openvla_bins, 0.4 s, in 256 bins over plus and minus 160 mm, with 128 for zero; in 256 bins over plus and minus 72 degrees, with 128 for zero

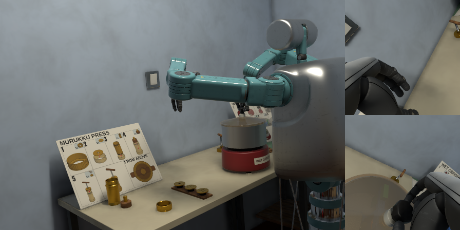R 338 -14 1690, 9 99 14, -22 -12 97, 19, tips 15 23 106, 17 70 108, 6 44 63. L 28 -30 1627, 9 99 13, 28 10 -96, 34, tips 15 -22 125, 24 -72 125, 6 -71 126. Base. Camera 528, -10 -99 -14

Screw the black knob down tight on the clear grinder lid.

126 128 129 120 46 117 71 128 122 128 127 133 128 128 128 132 128 128 128 128 128 128 91 128 128 128 128 128 128 128 128 128 128 128 128
